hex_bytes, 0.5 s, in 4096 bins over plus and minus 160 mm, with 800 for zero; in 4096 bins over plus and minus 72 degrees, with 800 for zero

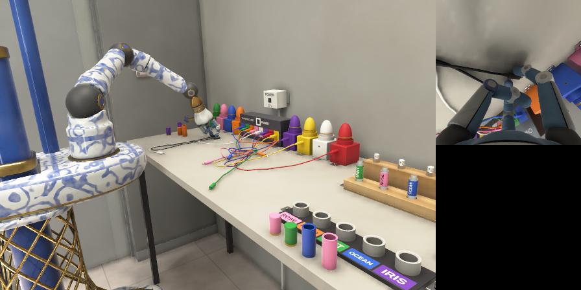R -51 348 1476, 32 91 27, 69 -42 59, 29, tips 0 28 102, 17 9 147, -17 10 146. Base. Camera 360, -2 26 97, 100 7 0

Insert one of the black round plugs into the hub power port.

800800800800800800F998008008007147947878DE7797A6800800800
